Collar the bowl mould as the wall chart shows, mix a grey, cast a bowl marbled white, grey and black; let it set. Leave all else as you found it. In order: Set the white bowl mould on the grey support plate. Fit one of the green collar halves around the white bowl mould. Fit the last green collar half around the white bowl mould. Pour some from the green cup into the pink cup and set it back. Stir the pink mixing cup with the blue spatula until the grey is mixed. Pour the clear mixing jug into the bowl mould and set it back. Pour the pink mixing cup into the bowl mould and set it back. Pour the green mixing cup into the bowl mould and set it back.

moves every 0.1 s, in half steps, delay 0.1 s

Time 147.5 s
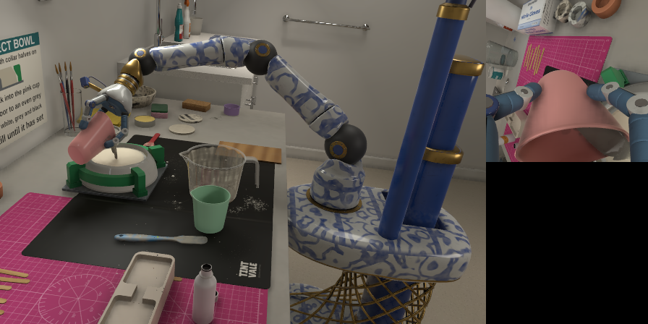C524 R416596486468560427523580555063t500459646i531516645m462519646e515549544

R501506518489500505500
R509504516488500503500
R516500512488500503500
R519498509489500505500
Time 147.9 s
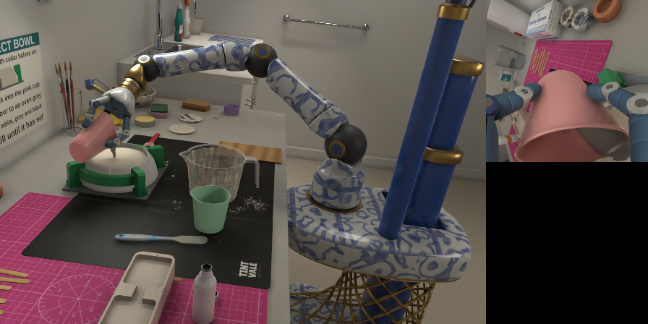C524 R416597490466553422520585548063t500459646i531516645m462519646e516552550

R524494503489500505500
R525492501483500507500i487490496e525514545
R525490501476500509500
R520490505470500513500
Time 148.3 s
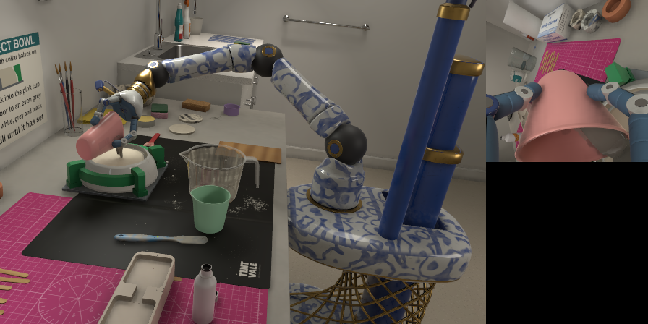C524 R421596490464543417516591539063t500459646i531516645m462519646e521553557

R516488504468498513500
R508490506467498514500
R503492510465500514500
R499494517463500517500
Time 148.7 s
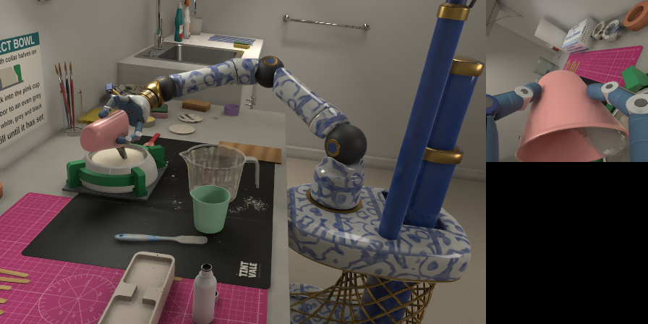C524 R423593491461519410507598518063t500459646i531516645m462519646e524564568

R497494524463500517500
R496496530465500514500
R500498529468500513500
R502500520479500508500
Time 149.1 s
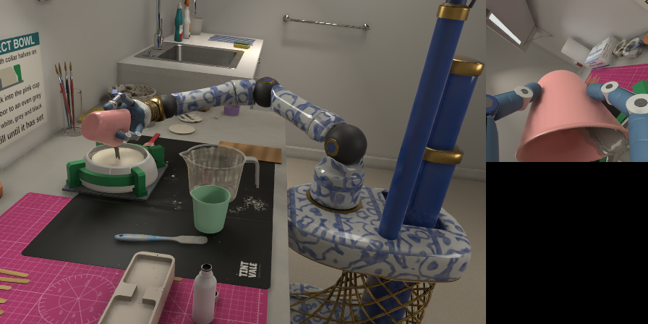C524 R423591496460491409496600492063t500459646i531516645m462518646e525582575

hold
hold
hold
hold
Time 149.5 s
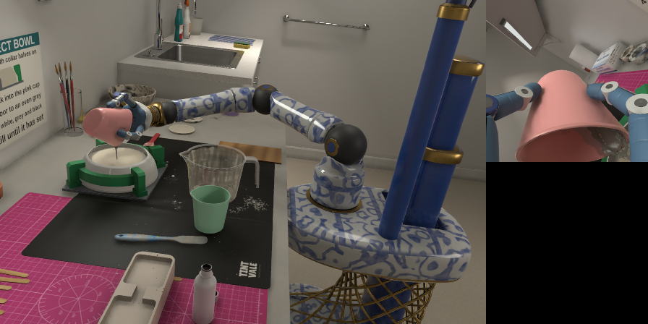C524 R423591498461485409493599486063t500459646i531516645m462518646e525588576

Rm518486494
hold
hold
hold
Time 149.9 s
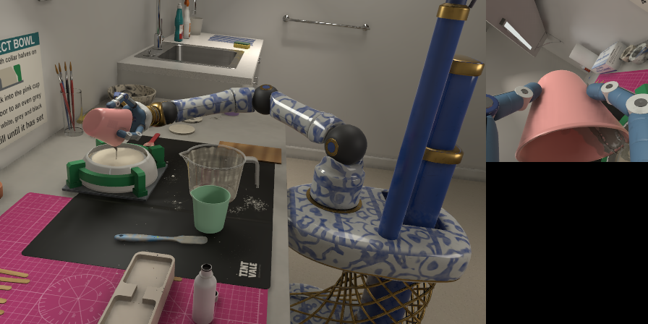C524 R423591498461485409494599486063t500459646i531516646m462518646e525588576

hold
hold
hold
hold
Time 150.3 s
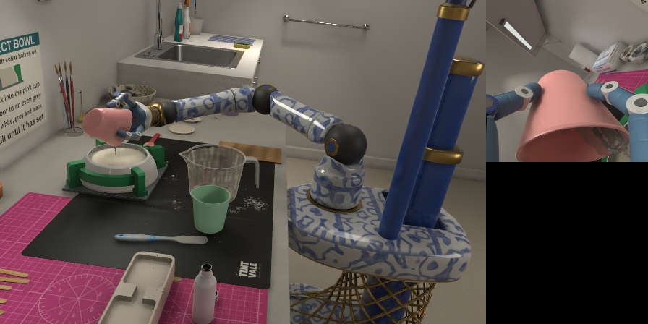C524 R423591498461485409494599486063t500459646i531516646m462518646e525588576

hold
hold
hold
hold
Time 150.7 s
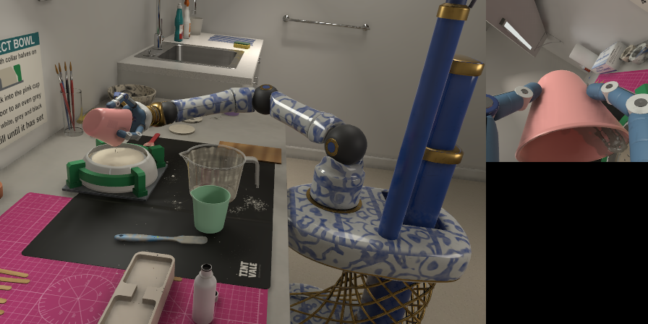C524 R423591498461485409494599486063t500459646i531516646m462518646e525588576

hold
hold
R500500500m519487494
hold
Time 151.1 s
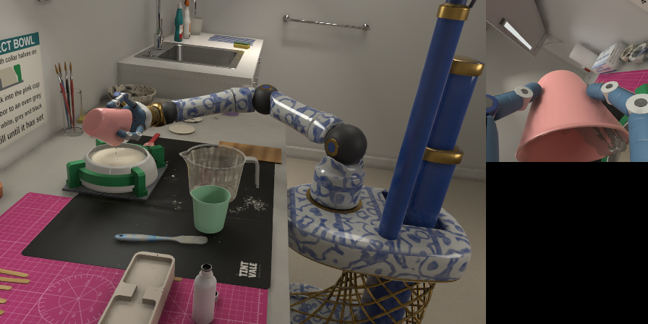C524 R423591498461485409494599486063t500459646i531516646m462518646e525588576

hold
hold
hold
hold
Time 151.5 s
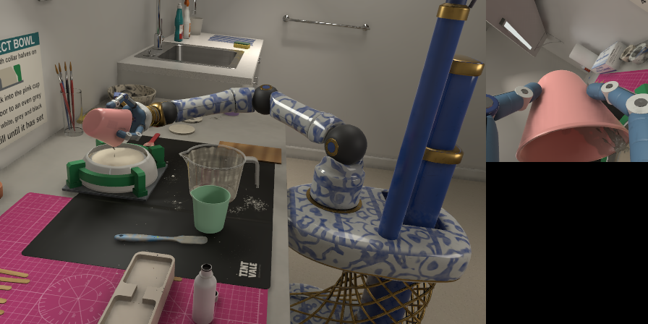C524 R423591498461485409494599486063t500459646i532516646m463519646e525588576

hold
hold
hold
hold
